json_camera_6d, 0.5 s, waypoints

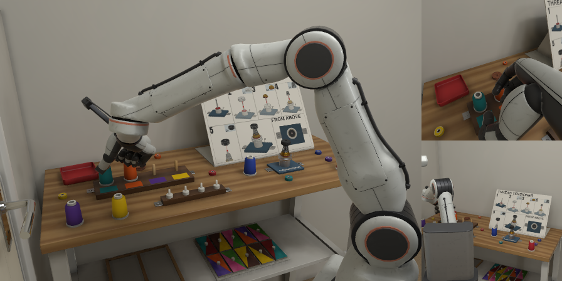R -287 71 1050, -54 69 48, 35 -33 87, 24, tips 24 34 154, 24 98 157, 9 62 106, -14 57 94, -30 56 84. Base. Camera 1378, -2 -94 -34
{"arm": {"position": [-0.287, 0.071, 1.050], "rotation": [-0.765, -0.641, 0.067, 0.355, -0.331, 0.874], "gripper": 0.024, "thumb": [0.024, 0.034, 0.154], "index": [0.024, 0.098, 0.157], "middle": [0.009, 0.062, 0.106], "ring": [-0.014, 0.057, 0.094], "little": [-0.030, 0.056, 0.084]}, "base": [0.000, 0.000, 0.000]}

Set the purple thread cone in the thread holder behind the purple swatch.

{"arm": {"position": [-0.342, 0.116, 0.941], "rotation": [-0.823, -0.447, -0.351, -0.209, -0.336, 0.918], "gripper": 0.023, "thumb": [0.024, 0.034, 0.154], "index": [0.024, 0.098, 0.156], "middle": [0.009, 0.062, 0.106], "ring": [-0.014, 0.057, 0.093], "little": [-0.030, 0.056, 0.084]}, "base": [0.000, 0.000, 0.000]}
